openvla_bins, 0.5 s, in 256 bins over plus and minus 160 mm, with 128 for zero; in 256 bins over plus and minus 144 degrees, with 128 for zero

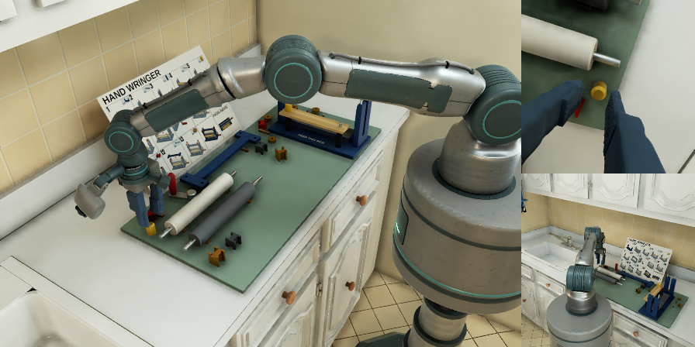R -280 112 1176, 2 80 60, -54 51 -67, 32. Base. Camera 852, -2 -80 -60

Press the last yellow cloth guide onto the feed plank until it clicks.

129 147 144 128 128 128 91 128 128 128
